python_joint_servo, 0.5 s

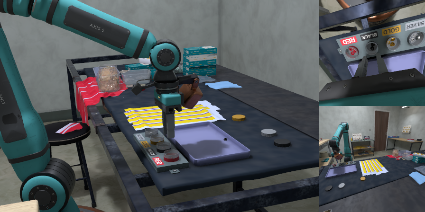R joints 20 -19 135 0 64 -15, 404 -128 72, 0 -1 -100, 9 100 -1, 26. Camera -7 -1170 464, 33 90 -27, 93 -36 -5
arm.servo_j([0.353, -0.324, 2.353, -0.005, 1.111, -0.266])
arm.gripper.move(0.026)

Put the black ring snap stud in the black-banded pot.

arm.servo_j([0.239, -0.128, 2.166, -0.004, 1.103, -0.152])
